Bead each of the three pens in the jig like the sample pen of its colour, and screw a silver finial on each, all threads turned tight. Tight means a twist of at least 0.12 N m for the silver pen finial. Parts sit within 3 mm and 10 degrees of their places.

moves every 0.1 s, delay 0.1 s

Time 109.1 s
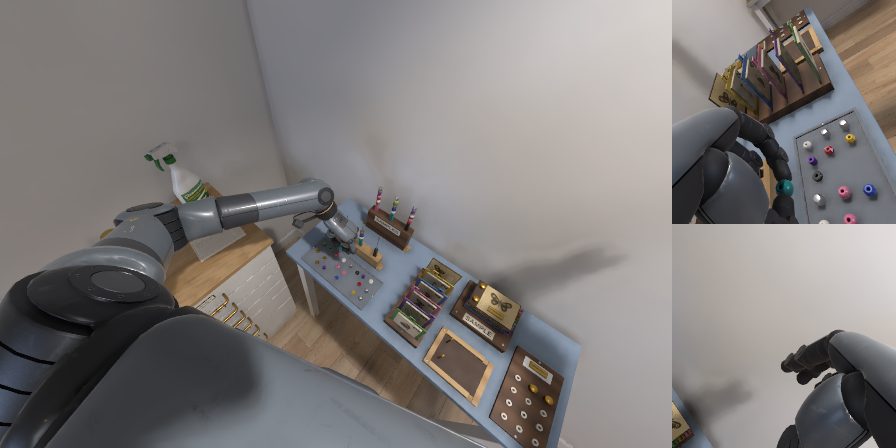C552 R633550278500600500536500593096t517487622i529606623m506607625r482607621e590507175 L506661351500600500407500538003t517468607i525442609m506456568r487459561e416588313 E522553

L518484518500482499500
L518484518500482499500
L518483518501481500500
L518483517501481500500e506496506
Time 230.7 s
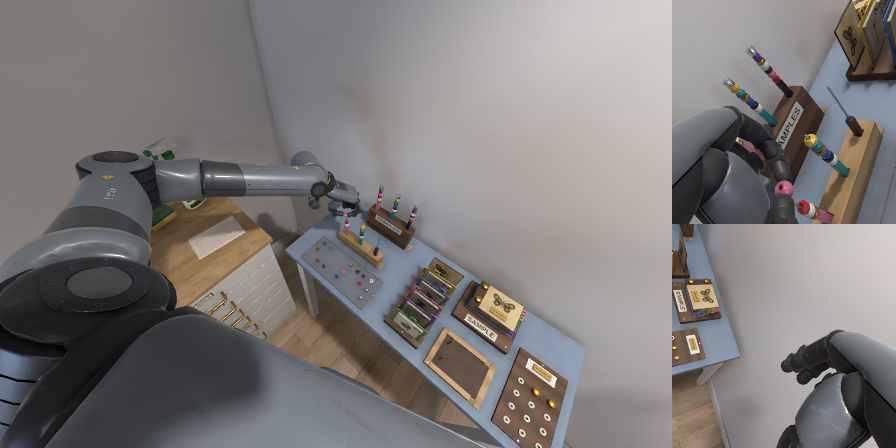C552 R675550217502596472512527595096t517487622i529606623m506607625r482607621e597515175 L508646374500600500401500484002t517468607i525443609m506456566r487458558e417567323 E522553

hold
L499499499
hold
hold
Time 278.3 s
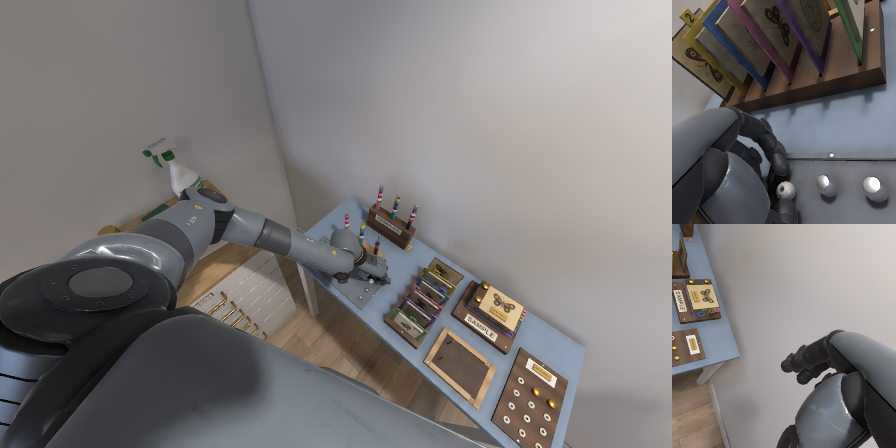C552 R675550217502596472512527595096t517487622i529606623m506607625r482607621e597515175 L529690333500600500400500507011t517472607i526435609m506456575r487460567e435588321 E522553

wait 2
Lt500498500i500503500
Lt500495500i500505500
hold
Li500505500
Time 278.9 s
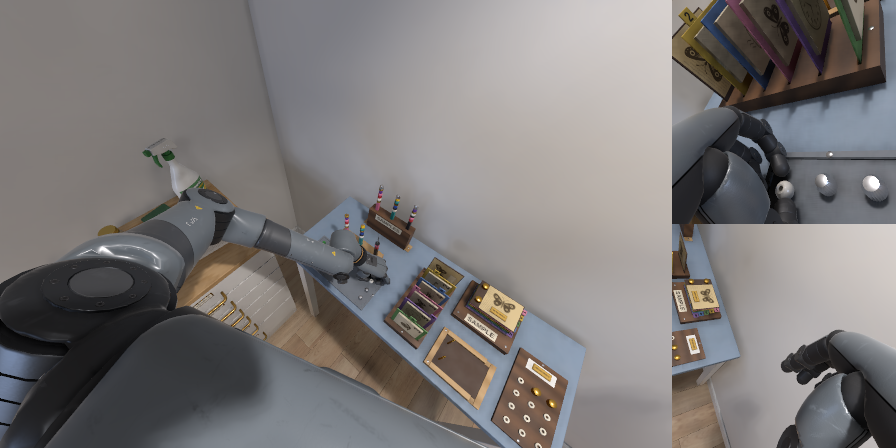C552 R675550217502596472512527595096t517487622i529606623m506607625r482607621e597515175 L529690333500600500400500507006t517469607i525438609m506456575r487460567e435588321 E522553

Li500505500
Li500505500
Lt500502499i500501499
Lt501499498i500502498m500500497r500500497
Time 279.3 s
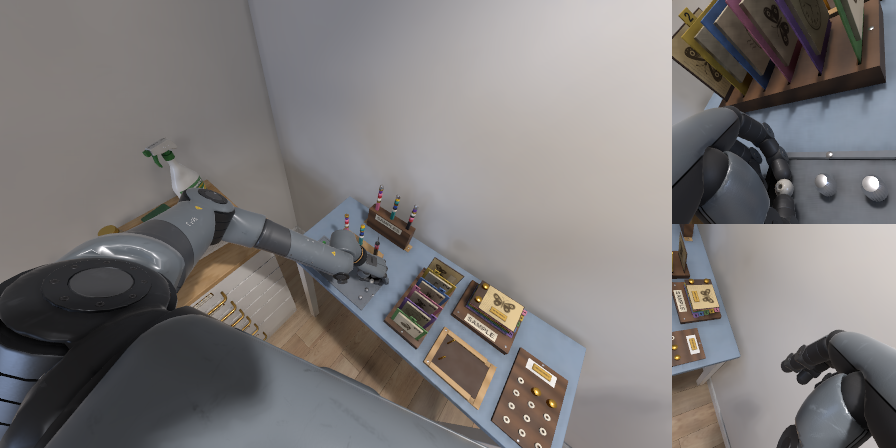C552 R675550217502596472512527595096t517487622i529606623m506607625r482607621e597515175 L529690333500600500400500507003t517468607i525442609m506456575r487460567e435588321 E522553

L499500500t501498499i500501499
L500496500t501496499i500503499m500500497r500500497
L500488500500499500500m500500497r500500497
L500472501500497500500m500500497r500500497
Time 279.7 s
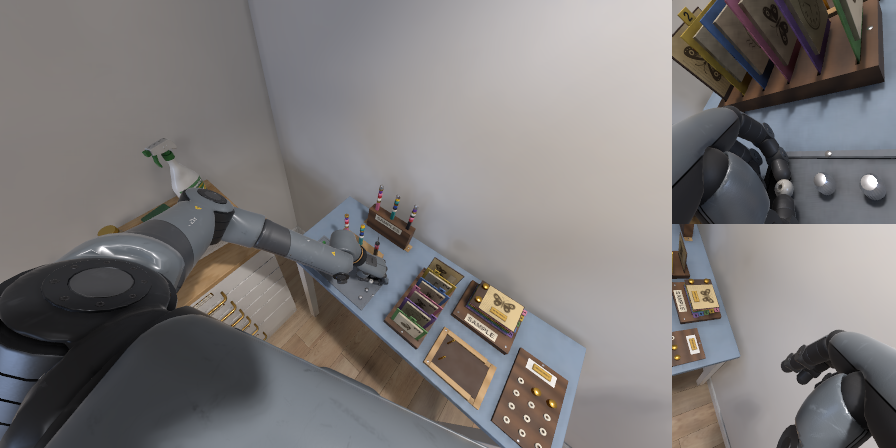C552 R675550217502596472512527595096t517487622i529606623m506607625r482607621e597515174 L529689332500600500400500507003t518468607i525442608m506456571r487460563e434587321 E522553

L500459500500495500500i500503499m500500497r500500497
L500452500500495500500m500500497r500499497
L500451502500495500500t500496499m500500497e483478505
L501452509500495500500
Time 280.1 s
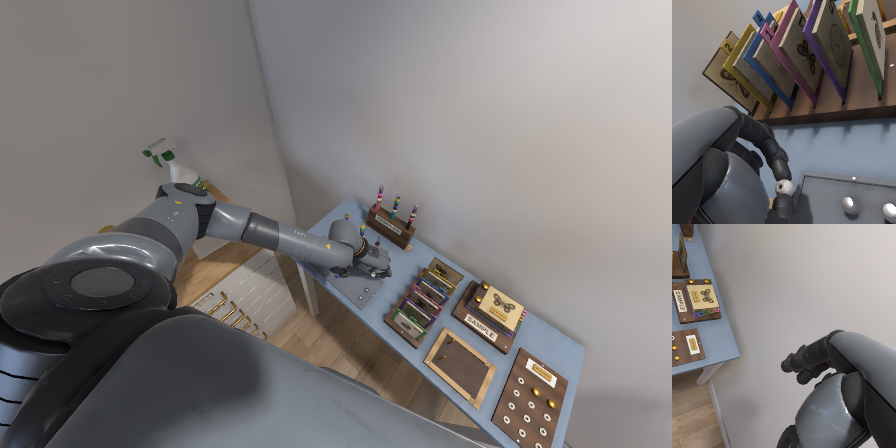C552 R675550217502596472512527595096t517487622i529606623m506607625r482607621e597515175 L529671333500600501400500500002t517468607i525442608m506456567r487459559e425581322 E522553

L503456516500495500500
L505461525500495500500
L505466532499495500500
L506472538499495500500
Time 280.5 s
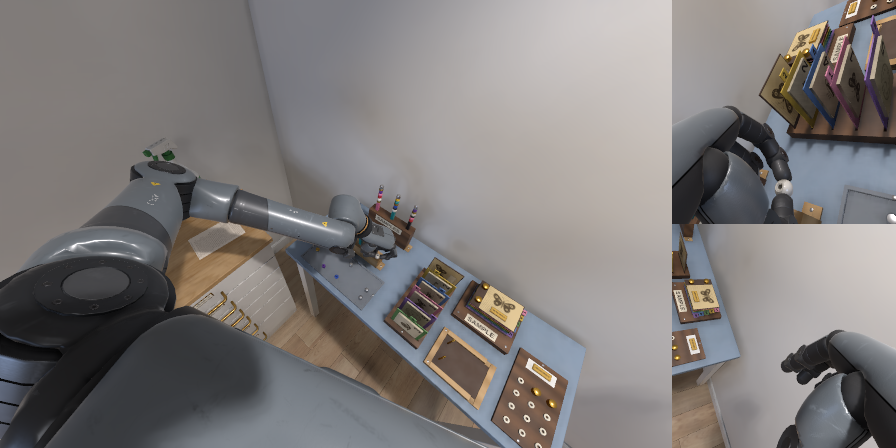C552 R675550217502596472512527595096t517487622i529606623m506607625r482607621e597515175 L530653341500600501400500492002t517467607i525442609m506456566r487459559e424571326 E522553

L506477538500496500500
L504486524500497500500
hold
hold
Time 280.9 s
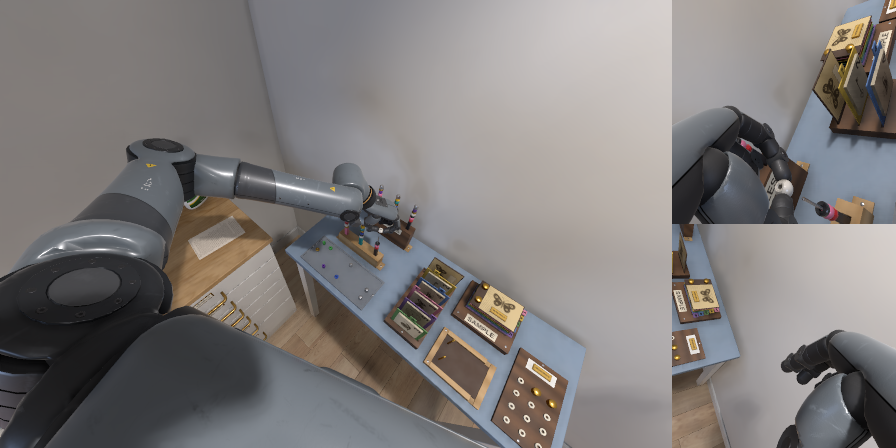C552 R675550217502596472512527595096t517487622i529606623m506607625r482607621e597515174 L532645354500600500401500486002t517467607i525442609m506456566r487459559e427566328 E522553

hold
hold
L497507496
L496513493
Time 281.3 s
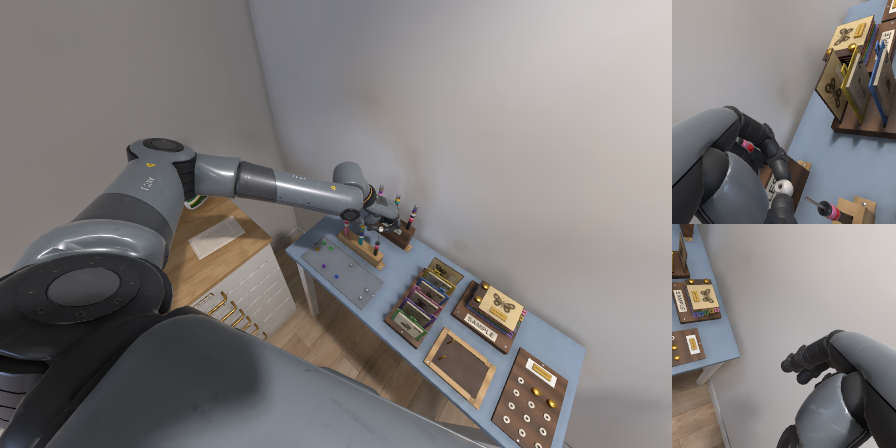C552 R675550217502596472512527595096t517487622i529606623m506607625r482607621e597515175 L532645354500600500401500487002t517467607i525442609m506456566r487459559e427567328 E522553

L498512496
L501508500
L503506503
L503505503
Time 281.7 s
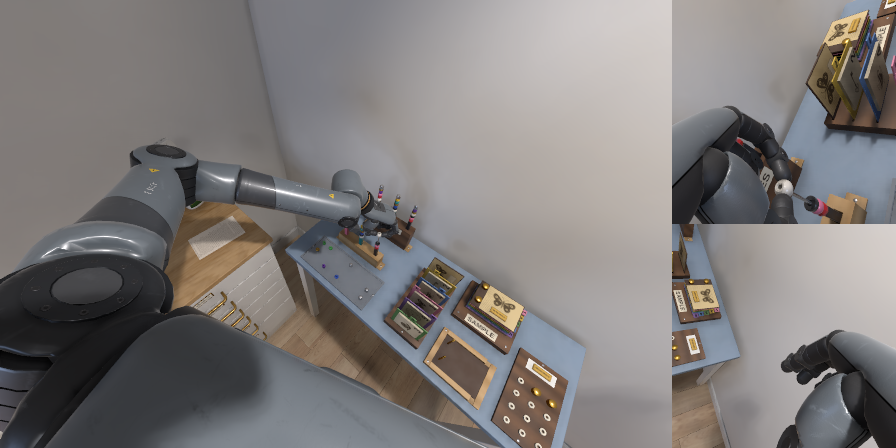C552 R675550217502596472512527595096t517487622i529606623m506607625r482607621e597515175 L531650352500600500401500487002t517467607i525442609m506456566r487459559e428569327 E522553

L501506502
L500510500
L500516499
L500521499
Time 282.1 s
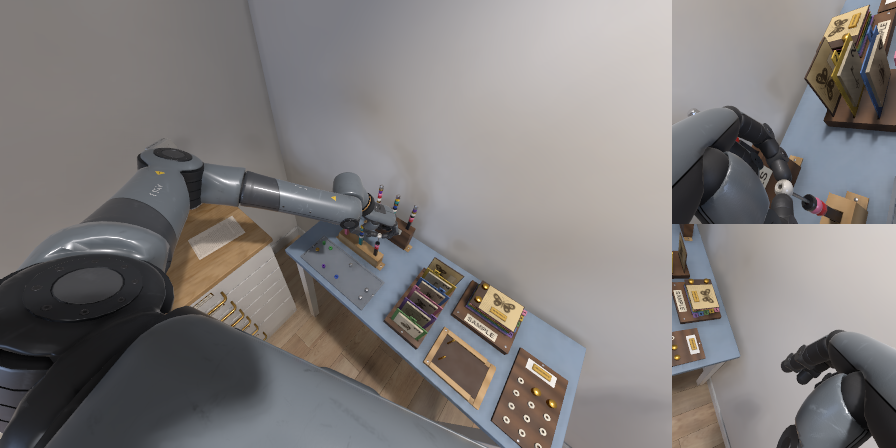C552 R675550217502596472512527595096t517487622i529606623m506607625r482607621e597515175 L532653353500600500401500486002t517467607i525442609m506456566r487459559e429572327 E522553

L500518500
L500511500
hold
hold
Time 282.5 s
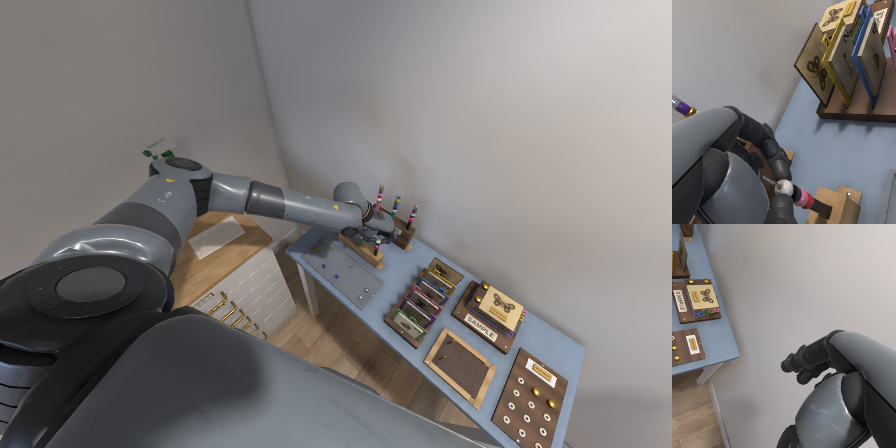C552 R675550217502596472512527595096t517487622i529606623m506607625r482607621e597515174 L532660353500600500401500486002t517467607i525442609m506456566r487459559e430575326 E522553

hold
L500500500
Lt501498500r500499499
Lt500499500i500501500r500499500
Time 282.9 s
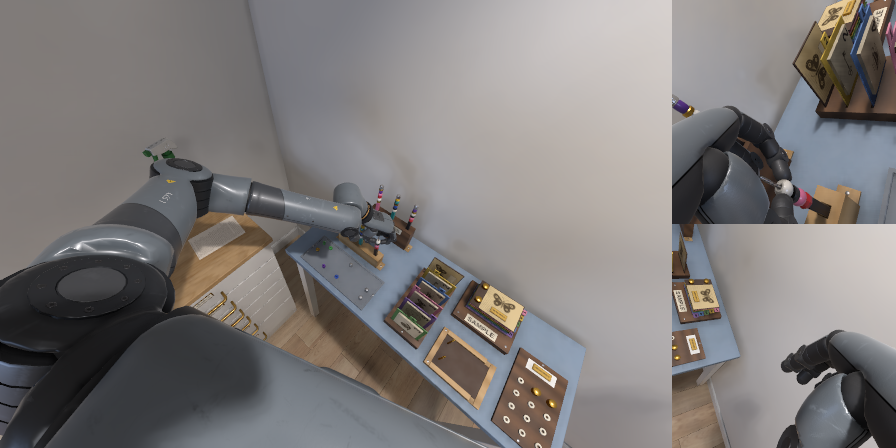C552 R675550217502596472512527595096t517487622i529606623m506607625r482607621e597515175 L532660353500600500401500486002t517468607i525442609m506456566r487458558e430575326 E522553

Lt500501500i500499500r500501500
Lr500501501
Lt500502500i500498500
Lt500503500i500497500
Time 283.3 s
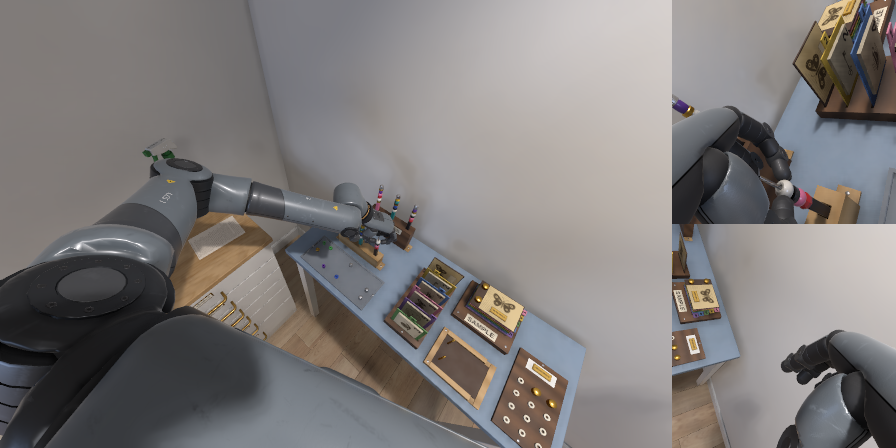C552 R675550217502596472512527595096t517487622i529606623m506607625r482607621e597515175 L532660353500600500401500486004t516469607i525441609m506456566r487459559e430575326 E522553

Lt500505500i500494500m500500501r500500501
Lt501503500m500500505r500501504
Lm500500506r500501505
Lm500500506r500500505
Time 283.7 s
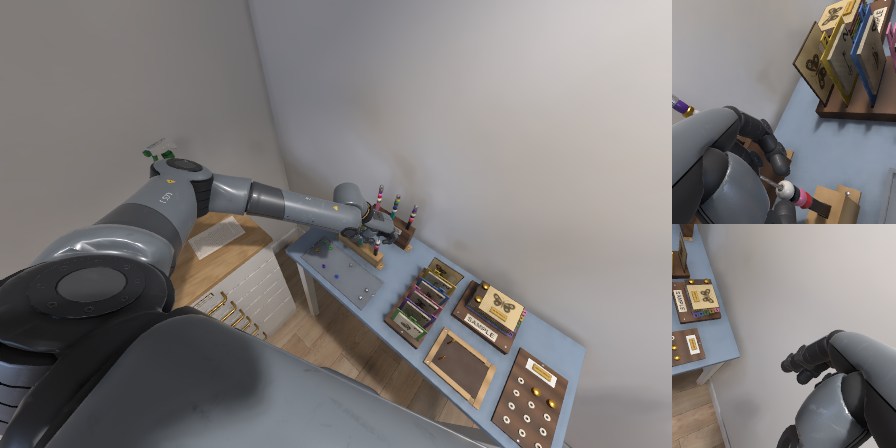C552 R675550217502596472512527595096t517487622i529606623m506607625r482607621e597515174 L532660353500600500401500486011t517473607i526435609m506456570r487460563e430575326 E522553

L500496500m500500504r500500504
L498477500500502500500m500500503e495481505
L493460501500504500500
L477467503500504500500
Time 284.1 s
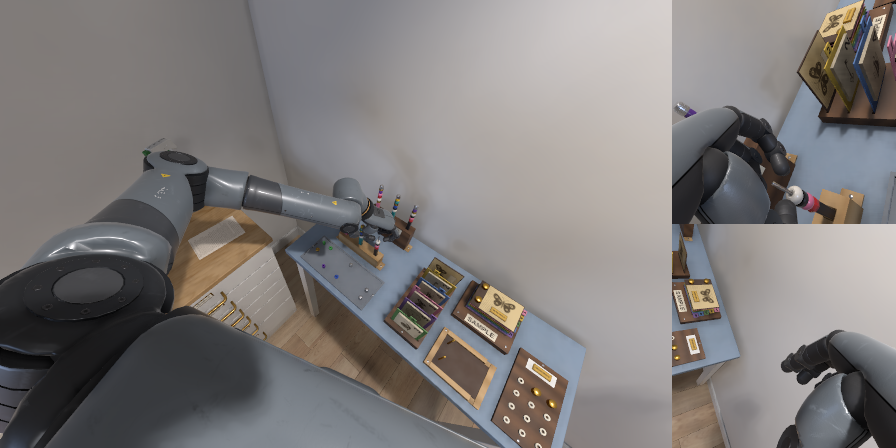C552 R675550217502596472512527595096t517487622i529606623m506607625r482607621e597515174 L531651353500600501401500489011t517473607i526435609m506456575r487460566e428568328 E522553

L461486504500504500500
L453506505500503500500
L452520506499503500500
L453526506499504500500
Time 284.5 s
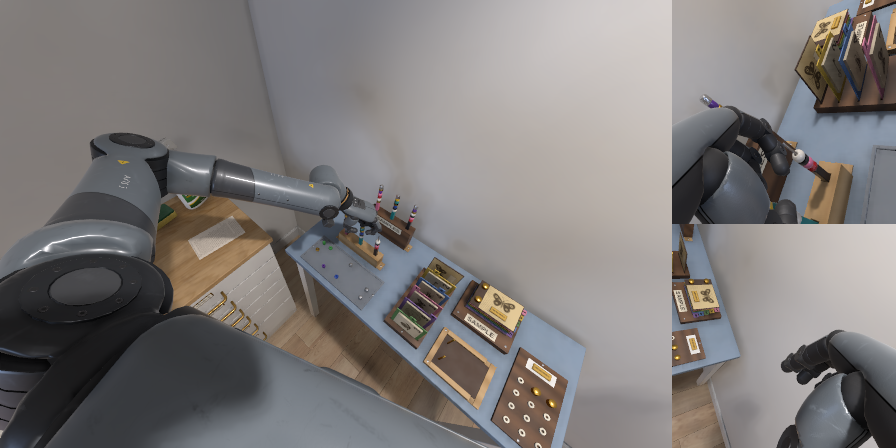C552 R675550217502596472512527595096t517487622i529606623m506607625r482607621e597515175 L513651355500600501400500494011t517473607i526435609m506456575r487460566e416562324 E522553

L454528506500504501500
L454527506500504501500
L454527506500504500500
L457530508500504500500
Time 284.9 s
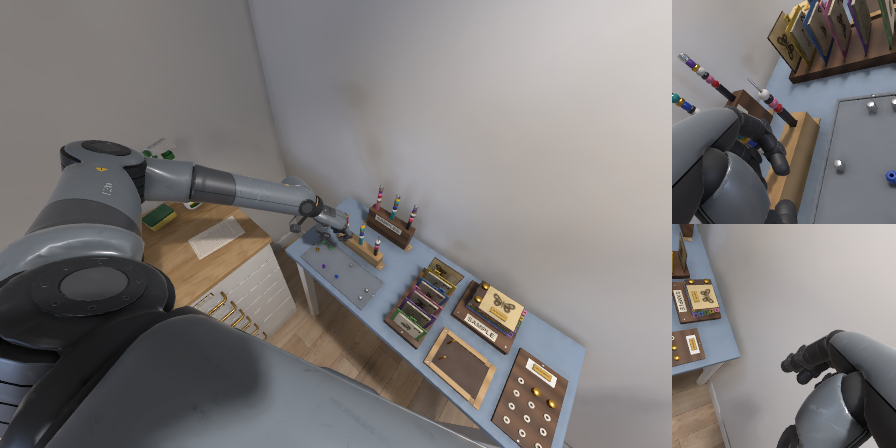C552 R675550217501596472512527595096t517487622i529606623m506607625r482607621e597515175 L492663358500600501400500500011t517473607i526435609m506456575r487460566e408563319 E522553

L461535509500504501500
L476541514500504501500
L491543517500504500500e521533502
L499528511
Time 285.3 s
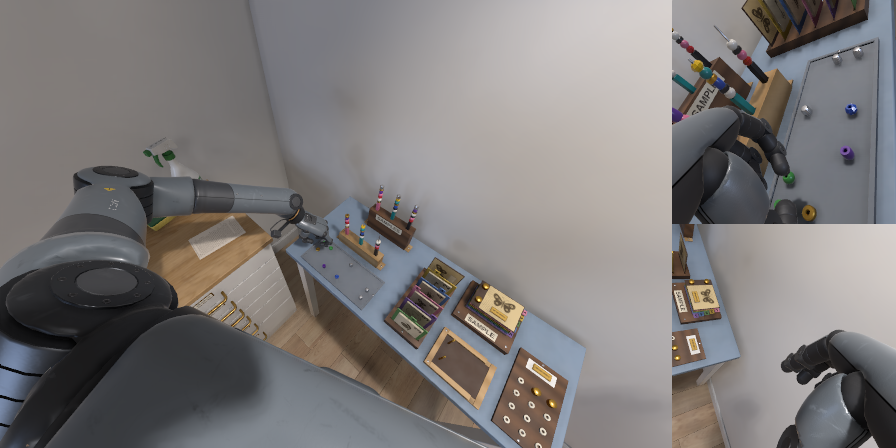C552 R675550217502596472512527595096t517487622i529606623m506607625r482607621e598515175 L482680363500600500400500506011t517473607i526435609m506456575r487460566e412575318 E522553

L501509504
hold
hold
hold
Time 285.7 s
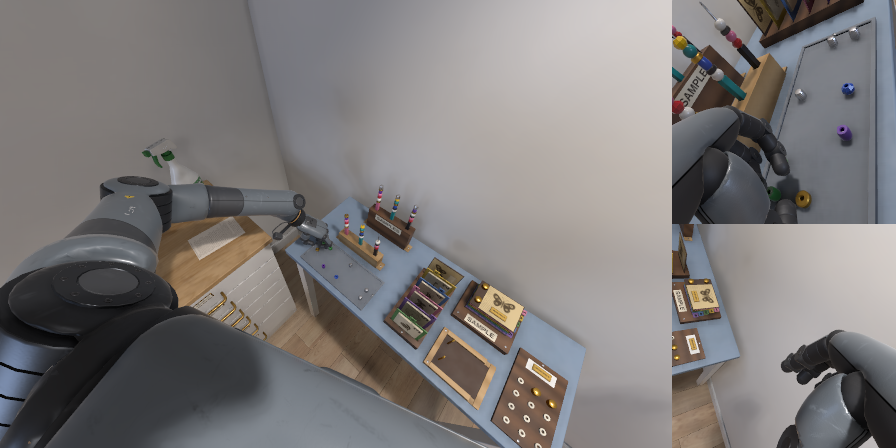C552 R675550217502596472512527595096t517487622i529606623m506607625r482607621e597515175 L482683364500600500400500507011t517473607i526435609m506456575r487460566e414577318 E522553

hold
L501506500
L502511500
L501513499
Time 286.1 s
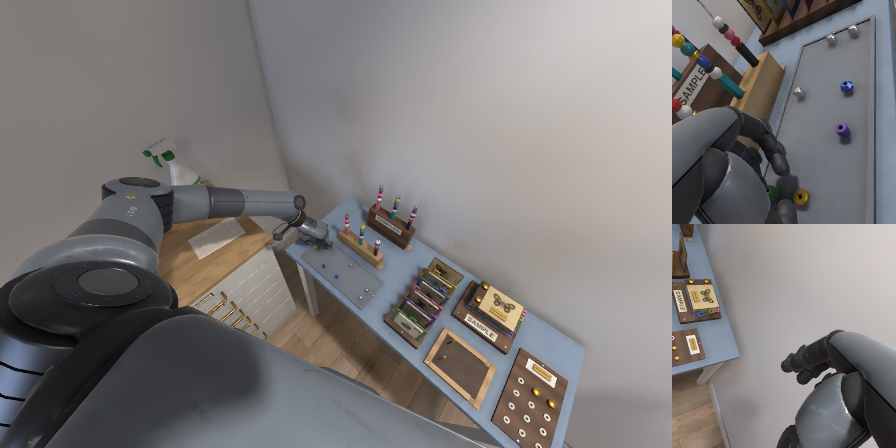C552 R675550217502596472512527595096t517487622i529606623m506607625r482607621e597515174 L482685364500600500400500506011t517473607i526435609m506456575r487460566e415579317 E522553

L500511499
L500508500
L500506501
hold
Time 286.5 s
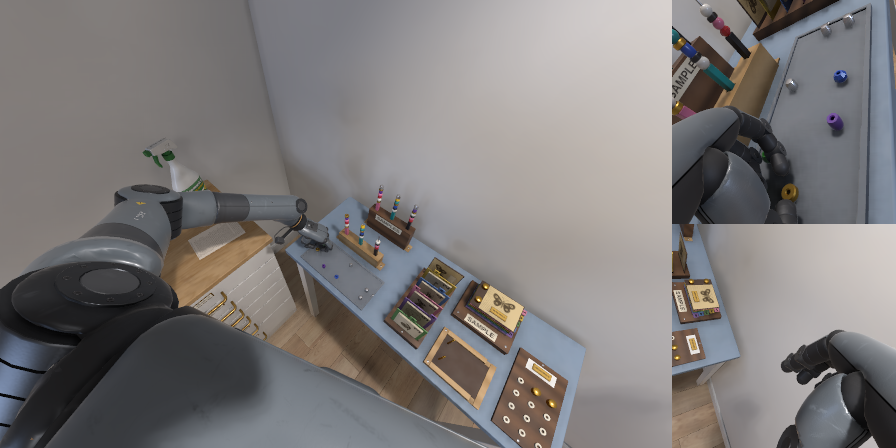C552 R675550217502596472512527595096t517487622i529606623m506607625r482607621e597515175 L482689364500600500400500507011t517473607i526435609m506456575r487460566e417582317 E522553

L500501500
hold
hold
Lt500498500i500503500
Lt500496501i500505500
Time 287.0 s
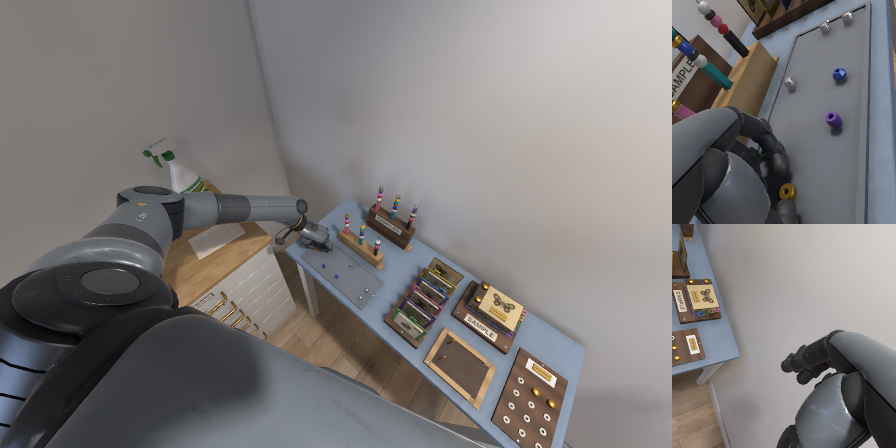C552 R675550217502596472512527595096t517487622i529606623m506607625r482607621e597515175 L482689364500600500400500506010t517473607i526436609m506456575r487460566e417582317 E522553

Li500505500
Lt500497500i500505500
Lt500498500i500505500
Lt500498500i500505500
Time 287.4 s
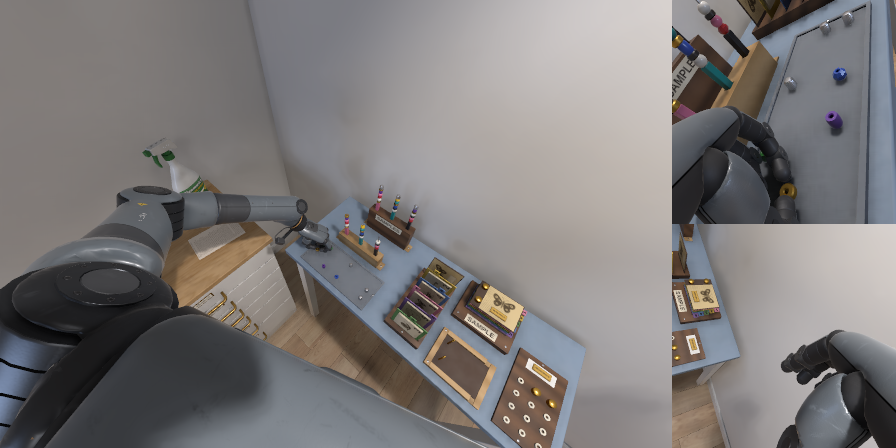C552 R675550217502596472512527595096t517487622i529606623m506607625r482607621e597515174 L482689364500600500400500506003t517468608i525442609m506456575r487460566e417582317 E522553

Lt500497500i500505500
Lt500500499i500501499
Lt500498498i500503498m500500499r500500499
Lt501496497i500503497m500500497r500500497
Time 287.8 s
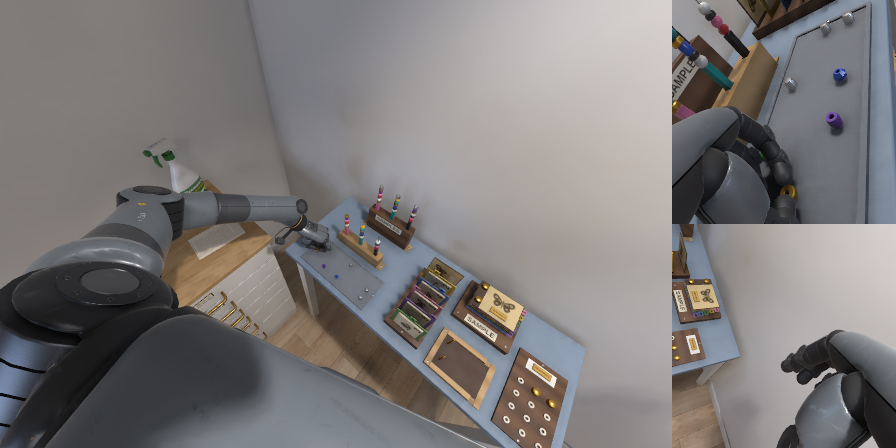C552 R675550217502596472512527595096t517487622i529606623m506607625r482607621e597515175 L482689364500600500400500506002t517468608i525444609m506456575r487460566e417582317 E522553

Lt501495498i500504498
L498496498m500500497r500500497
L498489496m500500497r500500497
L500474492500498500500m500500497r500500497
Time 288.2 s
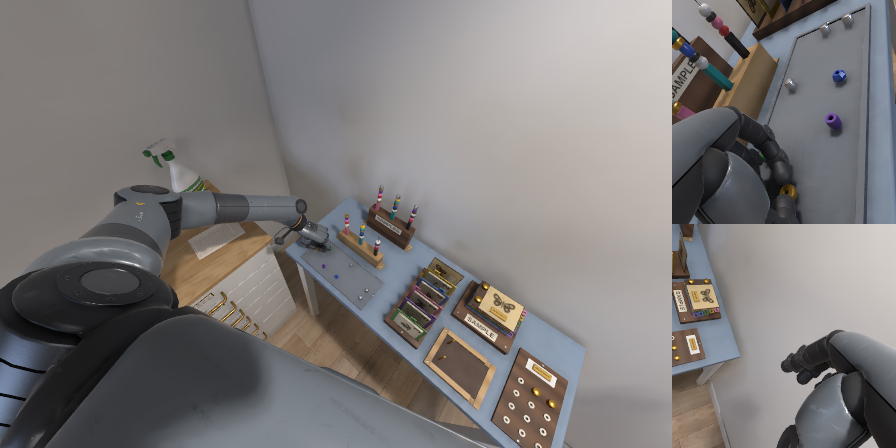C552 R675550217502596472512527595096t517487622i529606623m506607625r482607621e597515174 L481687363500600500400500506002t517468607i525444609m506456570r487460562e415580317 E522553

L505462488500497500500e480465502
L514460488500496500500m500500497r500499498e487465505
L526463490500496500500e497472507
L535468493499497500500e505480509
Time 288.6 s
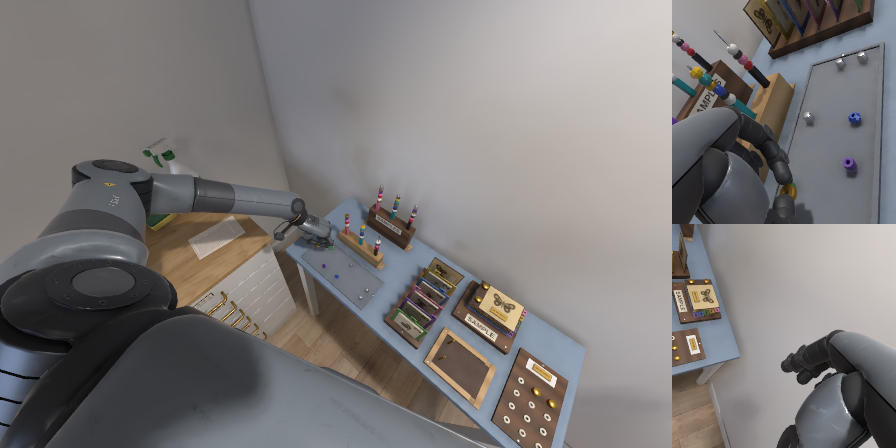C552 R675550217502596472512527595096t517487622i529606623m506607625r482607621e597515175 L488671359500600501400500501002t517468607i525444609m506456567r487459559e410566319 E522553

L538472495499497500500m500499498r500499499e511485511
L539474496500496500500
L540473496500496499500
L540473495499496499500
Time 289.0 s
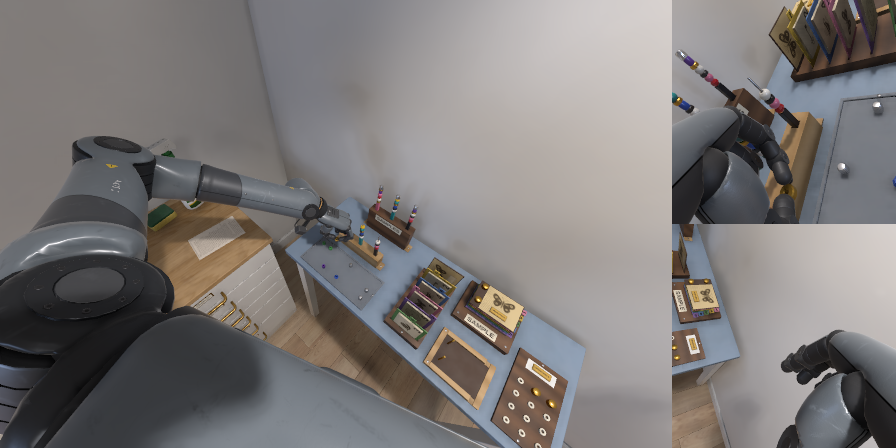C552 R675550217502596472512527595096t517487622i529606623m506607625r482607621e597515174 L504659356500600501400500496002t517468607i525444609m506455565r487458559e414561323 E522553

L539473496500496500500
L539474496500496500500
L539475496500496500500
L540482496500496499500
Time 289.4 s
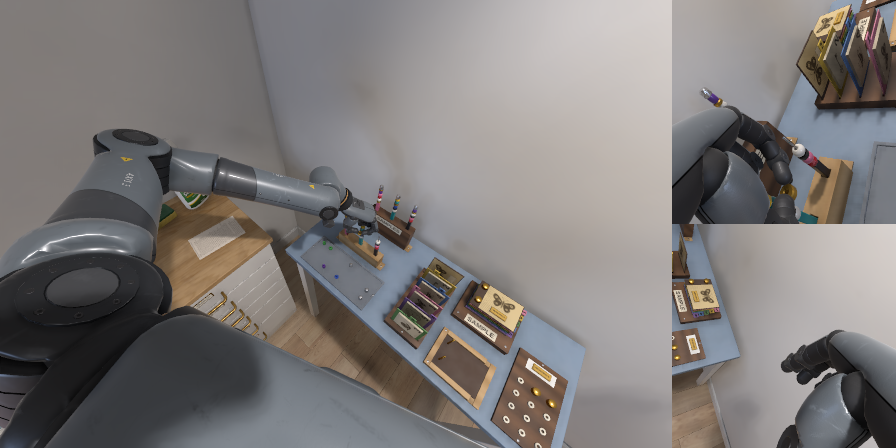C552 R675550217502596472512527595096t517487622i529606623m506607625r482607621e597515175 L522648355499600500400499490002t517468607i525444609m506455565r487458559e421561327 E522553

L537490496500497499500
L522496498500498500500
L507499500
hold
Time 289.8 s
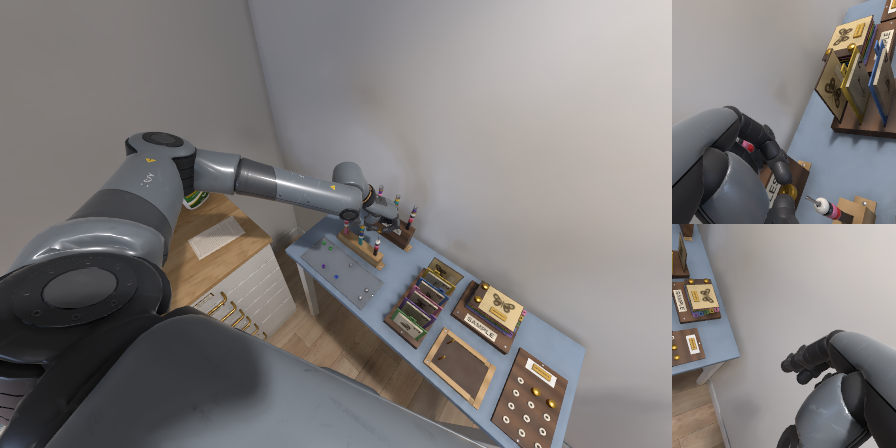C552 R675550217501596472512527595096t517487622i529606623m506607625r482607621e597515174 L532645354500600500401500487002t517468607i525444609m506455565r487458559e427564329 E522553

hold
hold
hold
L499505496
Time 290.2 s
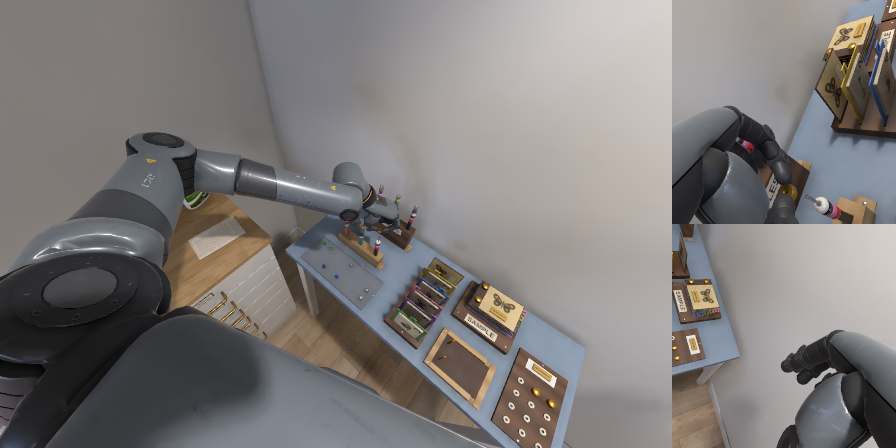C552 R675550217502596472512527595096t517487622i529606623m506607625r482607621e597515174 L532645354500600500401500487002t517468607i525444609m506455565r487458559e428564329 E522553

L497509492
L498509495
L501506500
L503506502
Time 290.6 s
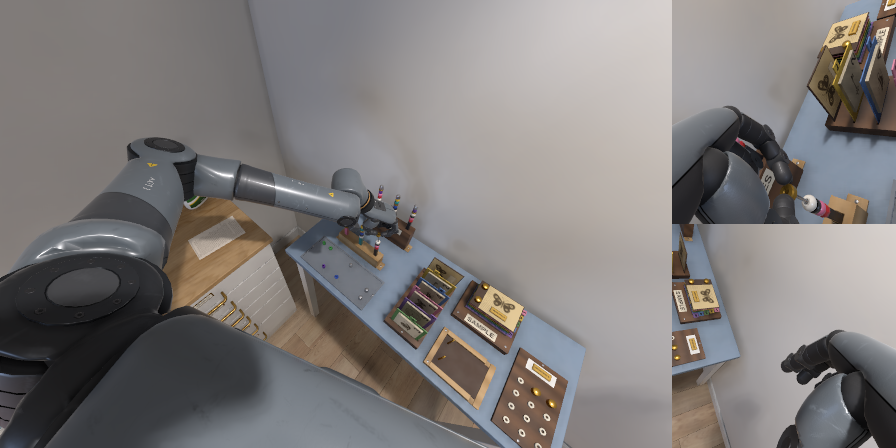C552 R675550217502596472512527595096t517487622i529606623m506607625r482607621e597515175 L531648352500600500401500487002t517468607i525444609m506455565r487458559e427566328 E522553

L503506503
L501507502
L500508500e503501501
L500509499
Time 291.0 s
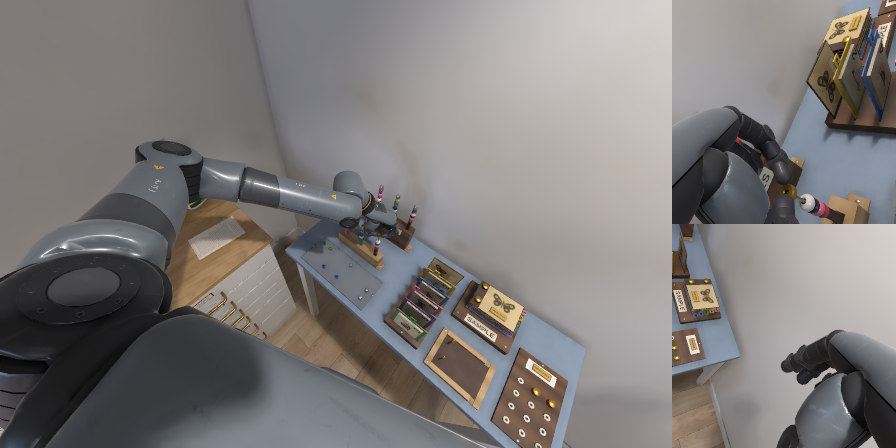C552 R675550217502596472512527595096t517487622i529606623m506607625r482607621e597515174 L532652353500600500401500487002t517468607i525444609m506455565r487458559e429568328 E522553

L500509500
L501509500
L501508499t501496499i500505497r500500499
L500505500
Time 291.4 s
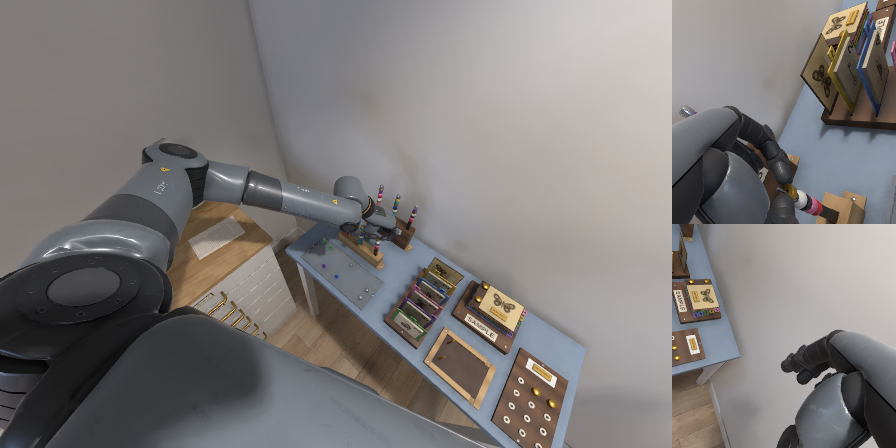C552 R675550217502596472512527595096t517487622i529606623m506607625r482607621e597515174 L532655352500600500401500487002t517468608i525444609m506455565r487458558e430569328 E522553

hold
hold
hold
hold
Lt501496499i500504498
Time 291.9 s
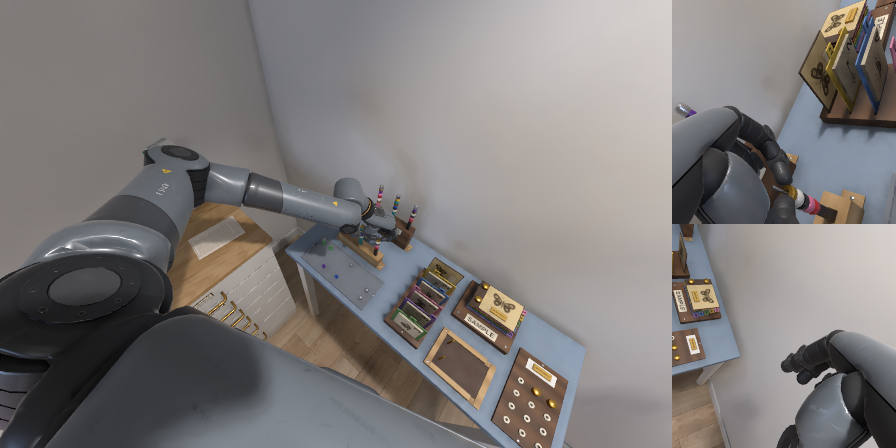C552 R675550217502596472512527595096t517487622i529606623m506607625r482607621e597515175 L532656353500600500401500487002t517468608i525444609m506455565r487458558e430570328 E522553

Lt500499500i500501500
Lt500501500i500499500
Lt500502500i500498500
Lt500503500i500497500
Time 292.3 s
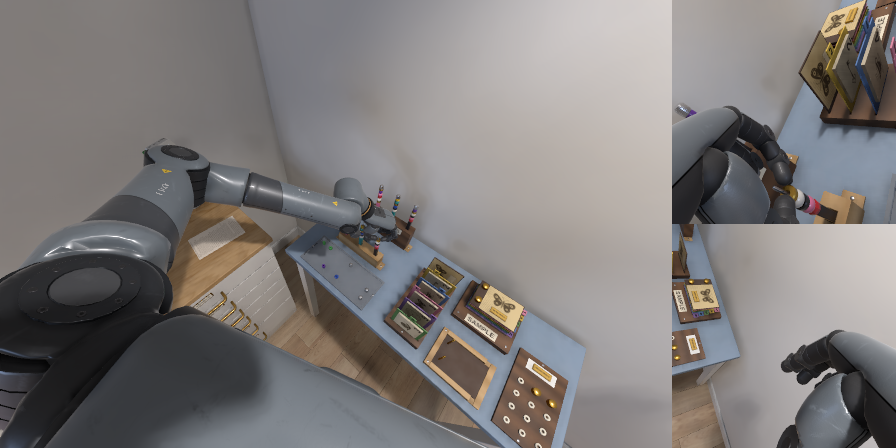C552 R675550217502596472512527595096t517487622i529606623m506607625r482607621e597515175 L532656353500600500401500487003t517469608i525444609m506455565r487458558e430570328 E522553

Lt500507501i501491500m500501504r500501504
Lt500503500m500500506r500501505
Lt500501499m500500506r500501506
L499497500m500500505r500501505
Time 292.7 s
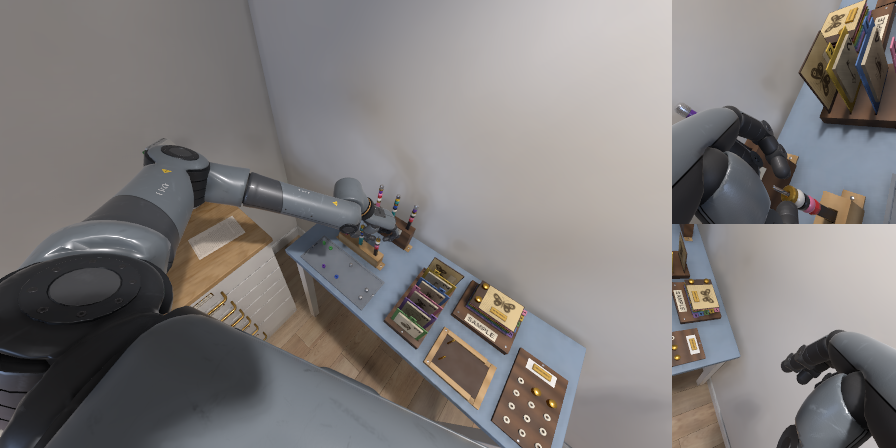C552 R675550217502596472512527595096t517487622i529606623m506607625r482607621e597515175 L532656353500600500401500487012t517474609i526436609m506456570r487459562e430570328 E522553

L493483499500503500500m500501504
L485471497500506500500r500500502
L472488495500508500500m500500501
L461513494500508500500
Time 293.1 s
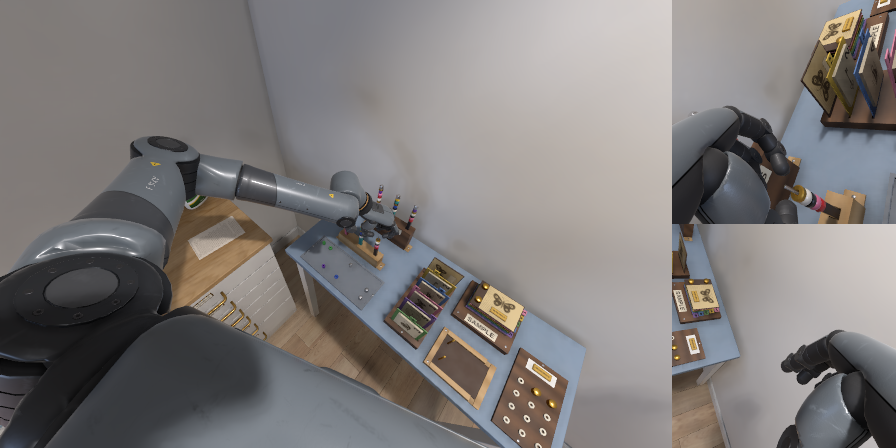C552 R675550217501596472512527595096t517487622i529606623m506607625r482607621e597515174 L528648352500600501400500493011t517473608i526435609m506457574r487460566e424562328 E522553

L456527493500508500500
L456529494499508500500
L456529494499508500500
L457529494500508501500
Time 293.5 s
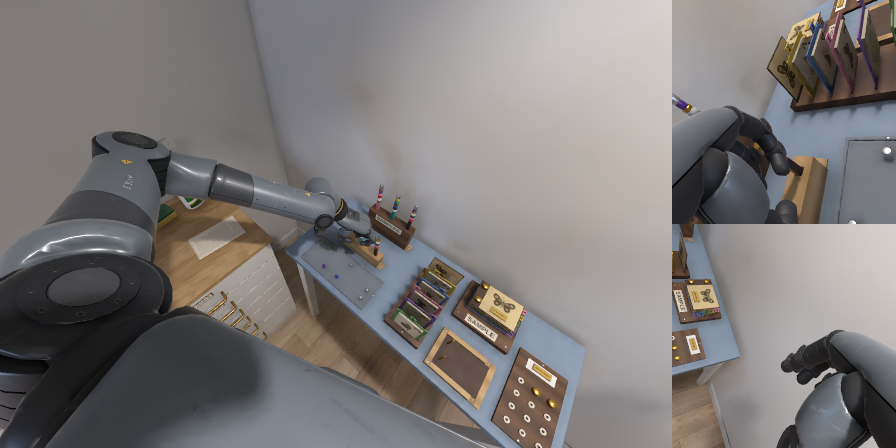C552 R675550217502596472512527595096t517487622i529606623m506607625r482607621e597515174 L509659349500600500400500505011t517473608i526435609m506456575r487460566e416562324 E522553

L458530494500508501500
L460531494500508500500
L470538496500508500500
L482543497500507501500e507526496
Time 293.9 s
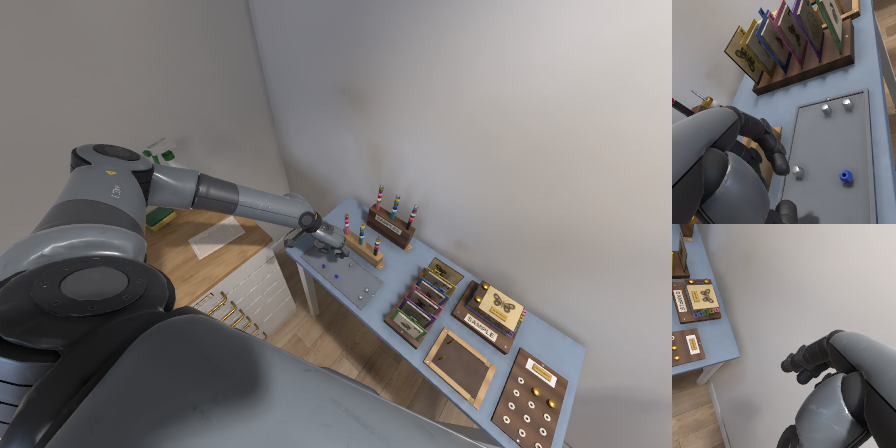C552 R675550217502596472512527595096t517487622i529606623m506607625r482607621e597515175 L492673347500600500401500516011t517473608i526435609m506456575r487460566e410568319 E522553

L493529498500505501500e508518499
L498510500e503506500
hold
hold
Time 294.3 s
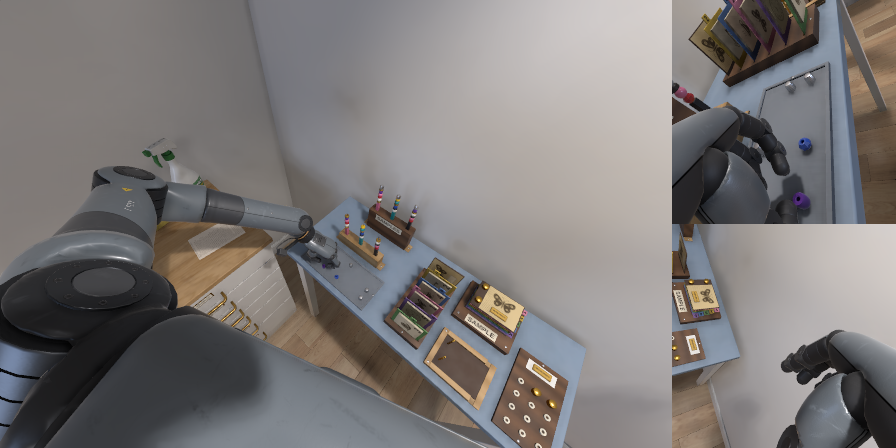C552 R675550217502596472512527595096t517487622i529606623m506607625r482607621e597515174 L488683346500600500402500522011t517473608i526435609m506456575r487460566e412573318 E522553

hold
hold
L500506501
L500512501
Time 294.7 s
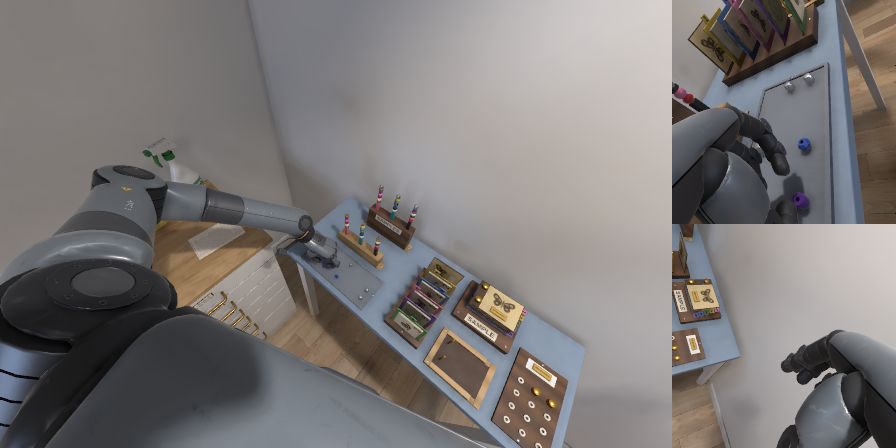C552 R675550217502596472512527595096t517487622i529606623m506607625r482607621e597515175 L489683346500600500402500522011t517473608i526435609m506456575r487460566e413573319 E522553

L500515500
L500514500
L500511500
L500508500
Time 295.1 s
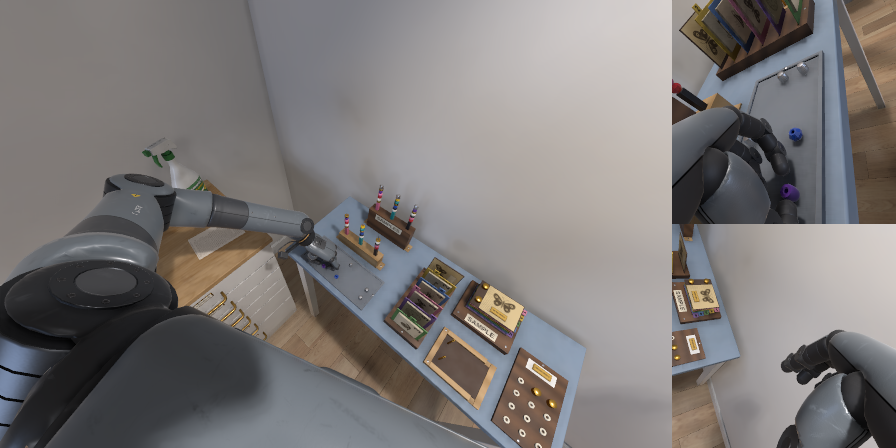C552 R675550217502596472512527595096t517487622i529606623m506607625r482607621e597515175 L489689346500600500402500522011t517473608i526435609m506456575r487460566e415578318 E522553

hold
hold
Lt500497500i500502500
Lt500495500i500504500
Li500504500
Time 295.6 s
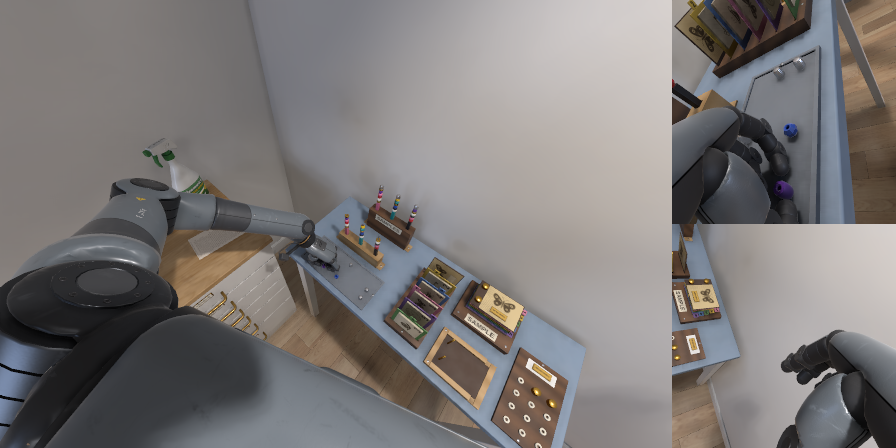C552 R675550217502596472512527595096t517487622i529606623m506607625r482607621e597515175 L489690346500600500402500522009t517472607i526436608m506456575r487460566e415579318 E522553

Li500504500
Li500504500
Lt500499500i500504500
Lt500498501i500504501
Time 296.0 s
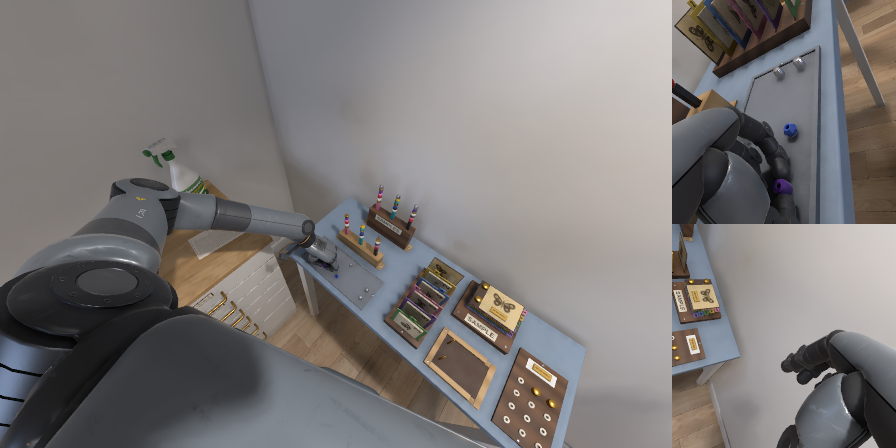C552 R675550217502596472512527595096t517487622i529606623m506607625r482607621e597515175 L489690346500600500402500522003t518468607i525441608m506456575r487460566e415579318 E522553

Lt500500501i500502501
Lt500499499i500501499
Lt500497498i500502498m500500497r500500497
hold
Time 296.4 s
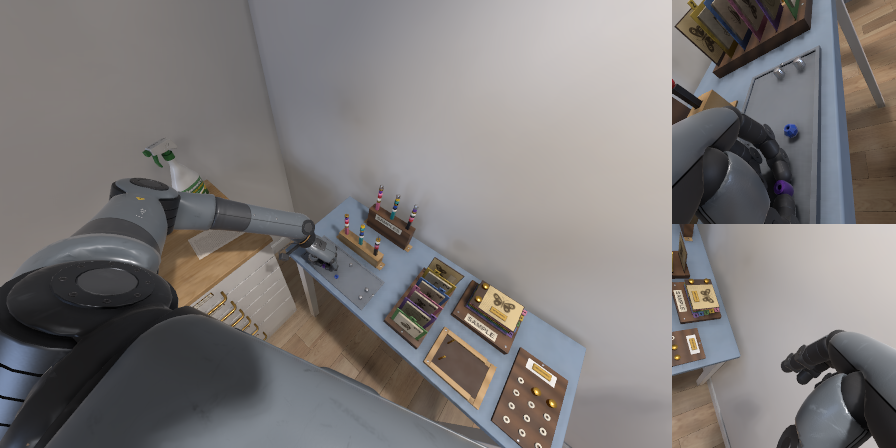C552 R675550217502596472512527595096t517487622i529606623m506607625r482607621e597515175 L489690346500600500402500522002t517468607i525443609m506456574r487460566e415579318 E522553

L500496500500499500500t501496499i500503499m500500497r500500497
L500488500500498500500m500500497r500500497
L501471500500496499500m500500497r500500497e490475504
L503456501500494499500i500504498m500500497r500500497
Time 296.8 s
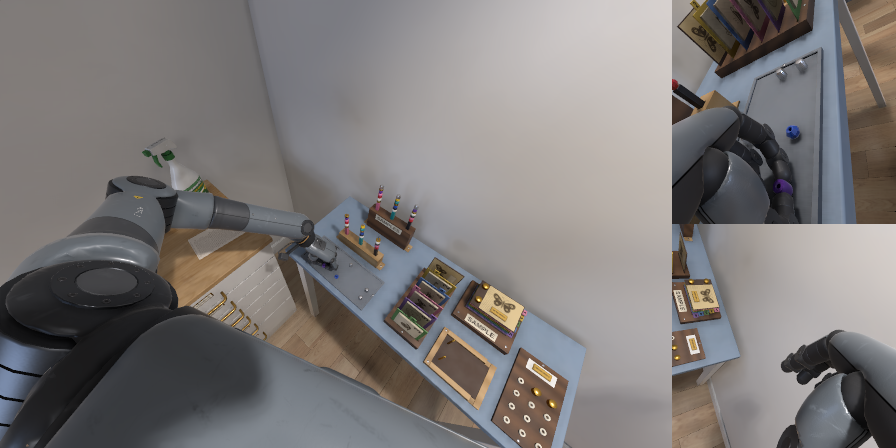C552 R675550217502596472512527595096t517487622i529606623m506607625r482607621e597515174 L489686346500600500402500520000t517466607i525443609m506456570r487460562e413573319 E522553

L511451502500493500500
L520454503500492500500m500500497r500499498
L530461505500492500500
L537468506499493500500
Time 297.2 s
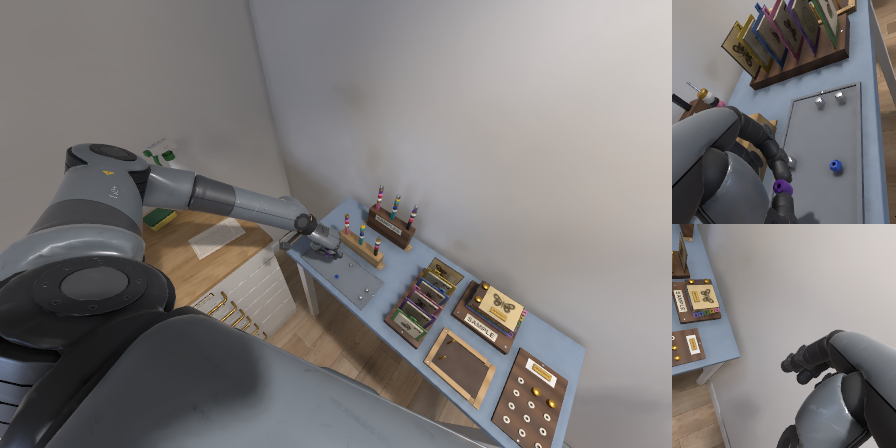C552 R675550217502596472512527595096t517487622i529606623m506607625r482607621e597515175 L495667348500600501400500509000t517467607i525444608m506456566r487459559e411560321 E522553

L542473507499493500500
L545476508500492500500
L545477507500492500500
L544476507500492499500
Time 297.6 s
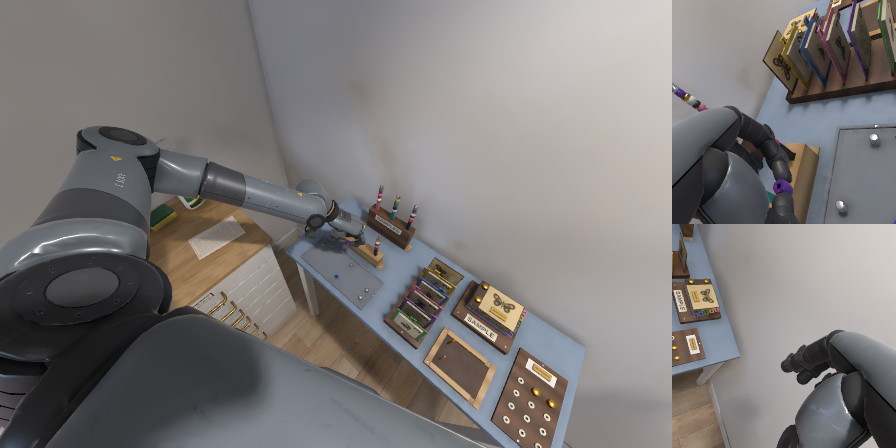C552 R675550217502596472512527595096t517487622i529606623m506607625r482607621e597515174 L513655350499600500400499498000t517467607i525444608m506456566r487459559e419560326 E522553

L544476508500492499500e524504510
L542478508500493500500e526502510
L526486505500496500500
hold
